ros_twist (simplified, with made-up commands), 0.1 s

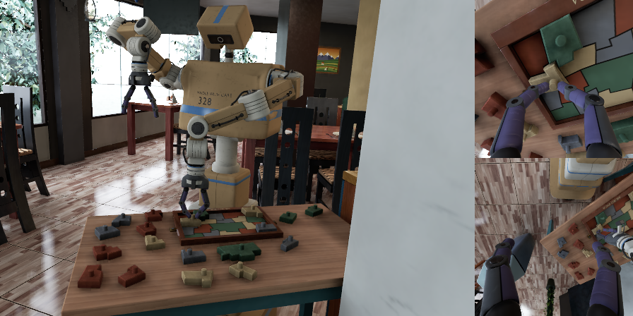R 359 -198 1089, 0 0 -100, 0 100 0, 126, tips 0 -74 146, 0 74 147. L 432 85 766, 2 -2 -100, -34 94 -2, 11, tips 0 13 146, 0 -14 147. Base. Camera 1466 684 1261, -89 -38 -23, -41 91 5

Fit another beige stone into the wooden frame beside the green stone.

right_twist: {linear: {x: 0.000, y: 0.000, z: 0.000}, angular: {x: 0.00, y: 0.00, z: 0.00}}
right_gripper: {position: 0.126}
right_thumb: {thumb_x: 0.000, thumb_y: 0.000, thumb_z: 0.000}
right_index: {index_x: 0.000, index_y: 0.000, index_z: 0.000}
left_twist: {linear: {x: 0.001, y: 0.025, z: 0.094}, angular: {x: 0.04, y: -0.07, z: -0.17}}
left_gripper: {position: 0.026}
left_thumb: {thumb_x: 0.000, thumb_y: 0.076, thumb_z: 0.002}
left_index: {index_x: 0.000, index_y: -0.071, index_z: 0.003}
cmd_vel: {linear: {x: 0.000, y: 0.000}, angular: {z: 0.00}}
